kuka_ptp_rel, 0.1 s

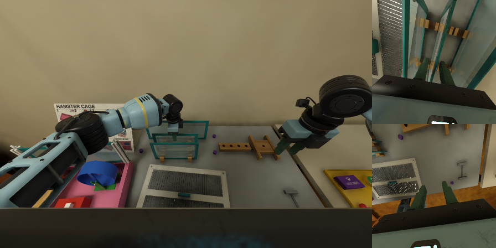R joints 122 73 -107 129 98 -89 54, 334 -330 1083, 1 0 -100, 0 -100 0, 40. L joints 85 11 -89 63 79 -83 143, 534 60 911, -3 0 -100, 100 0 -3, 28. Torso joints 508. Base. Head 0 45. Camera 106 0 1436, 71 0 -71, 0 -100 0

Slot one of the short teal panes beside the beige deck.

L: PTP_REL {A1 0.01, A2 -0.01, A3 -0.03, A4 -0.06, A5 -0.01, A6 -0.02, A7 -0.51}
L: GRIP(0.0)
